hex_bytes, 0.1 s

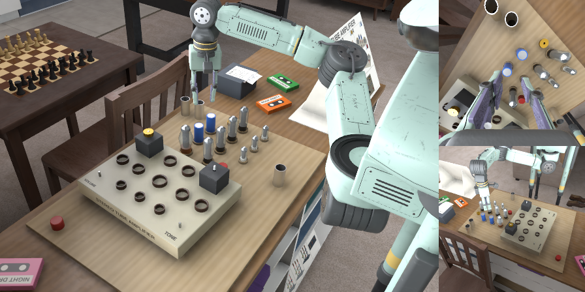R -22 613 1001, -1 100 -1, 99 1 12, 36. Base. Camera 785, 2 62 78, 100 -4 0

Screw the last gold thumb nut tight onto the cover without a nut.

8668B780C7E97F2704B35800800800
